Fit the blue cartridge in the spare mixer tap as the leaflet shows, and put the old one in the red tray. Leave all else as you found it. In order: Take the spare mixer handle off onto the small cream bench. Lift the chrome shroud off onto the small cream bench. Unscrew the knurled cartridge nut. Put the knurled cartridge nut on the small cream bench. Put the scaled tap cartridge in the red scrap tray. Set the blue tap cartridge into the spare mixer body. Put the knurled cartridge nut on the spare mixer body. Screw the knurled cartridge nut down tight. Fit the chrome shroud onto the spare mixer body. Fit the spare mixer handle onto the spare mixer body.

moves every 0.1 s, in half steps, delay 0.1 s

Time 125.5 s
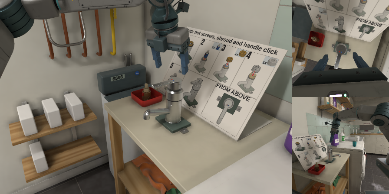C529 R519567409521595525580498440087e422520383

R475488472527512477506e418474478
R475488472527512477500e422476475
R473488473527510479505e427480474
R476488474525510480500e434484474
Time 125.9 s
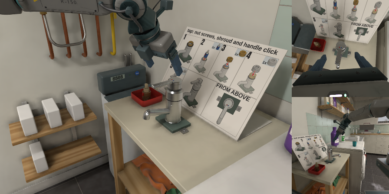C529 R513564403540581543574499433098e401514376

R480490477520508484500
R487494483513506488500
R493496492508504491500
hold
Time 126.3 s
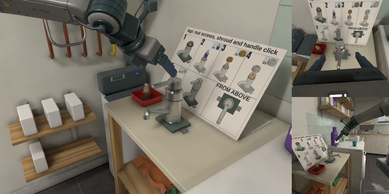C529 R510562399550571550571500429098e393512373

R500500500500500500503
R500500500
hold
hold
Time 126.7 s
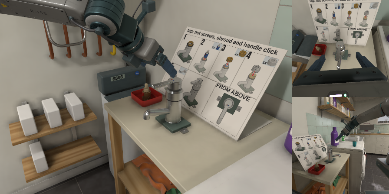C529 R510562399550571550571500429101e392512373

hold
hold
hold
hold
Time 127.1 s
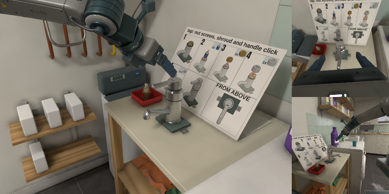C529 R510562399550571550571500429101e392512373

hold
hold
hold
hold
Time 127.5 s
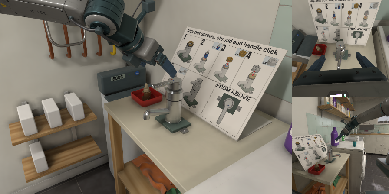C529 R510562399550571550571500429101e392512373

done
